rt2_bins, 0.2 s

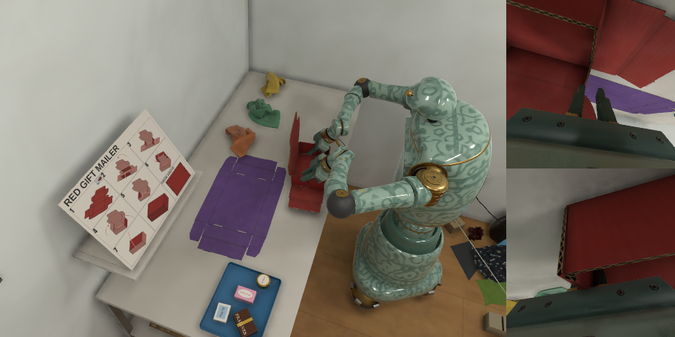R 540 -109 22, 53 3 -85, -6 100 -1, 9. L 530 116 93, 65 -2 -76, -5 100 -7, 21. Base. Camera 430 1174 1296, 20 -64 -74, -96 -29 0

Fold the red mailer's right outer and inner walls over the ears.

0 128 128 128 128 128 128 254 125 145 127 109 147 121 206 128 128 128
